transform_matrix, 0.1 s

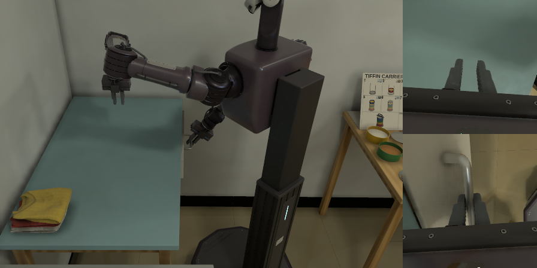R 447 -11 770, 38 46 -80, -51 -62 -59, 12. L 555 307 1073, 11 -9 -99, -64 -77 -1, 22. Base. Camera -686 975 1868, 60 -56 -57, -66 -75 4
right matrix: 0.772 -0.511 0.380 0.447 -0.636 -0.621 0.458 -0.011 0.002 -0.595 -0.804 0.770; gripper: 0.012
left matrix: 0.761 -0.639 0.115 0.555 -0.633 -0.769 -0.085 0.307 0.143 -0.008 -0.990 1.073; gripper: 0.022
base: 0.000 0.000 0.000

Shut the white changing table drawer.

right matrix: 0.771 -0.505 0.388 0.457 -0.636 -0.612 0.470 0.002 0.000 -0.609 -0.793 0.771; gripper: 0.006
left matrix: 0.761 -0.639 0.114 0.556 -0.633 -0.769 -0.086 0.307 0.143 -0.007 -0.990 1.072
